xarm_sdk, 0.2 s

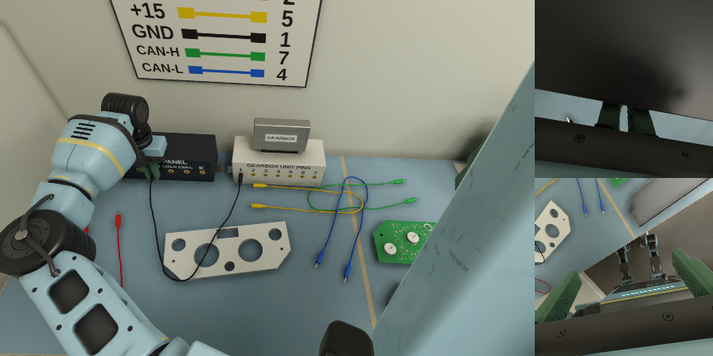R 361 27 439, 0 0 -100, 0 -100 0, 110. L 460 654 51, -2 -2 -100, 34 -94 1, 11. Base. Camera 118 226 662, 58 18 -79, 36 -93 5
right.set_servo_cartesian([361.5, 26.6, 439.4, -179.9, -0.2, 0.0])
right.set_gripper_position(850)
left.set_servo_cartesian([460.3, 653.9, 51.2, 179.5, 1.6, 20.1])
left.set_gripper_position(82)
base.move(0.0, 0.0, 0.0)

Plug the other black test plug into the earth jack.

right.set_servo_cartesian([364.3, 28.5, 438.5, -180.0, 0.0, 0.0])
left.set_servo_cartesian([460.9, 655.1, 51.1, 179.6, -0.4, 20.3])
left.set_gripper_position(0)
base.move(0.2, 0.1, 0.0)
